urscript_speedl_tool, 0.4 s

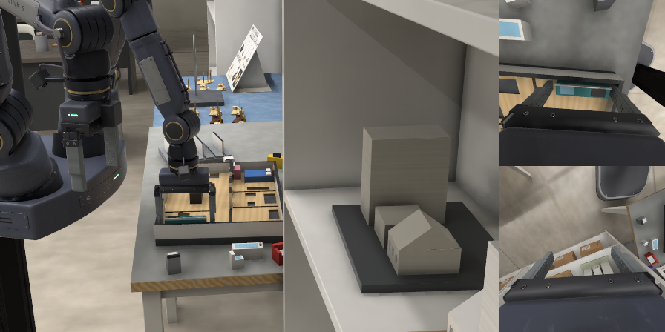R -251 372 1055, 0 100 0, 25 0 97, 110. L -158 651 1496, 0 100 -1, -100 0 -2, 108. Base. Camera 709, -1 33 94, 100 2 0

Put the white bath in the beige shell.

speedl(in_tool([0.000, 0.000, 0.000, 0.00, 0.00, 0.00]), a=5) # right
rq_move(0) # right
speedl(in_tool([0.003, 0.001, -0.003, 0.00, 0.00, 0.00]), a=5) # left
rq_move(23) # left
set_base([0.000, 0.000, 0.000])
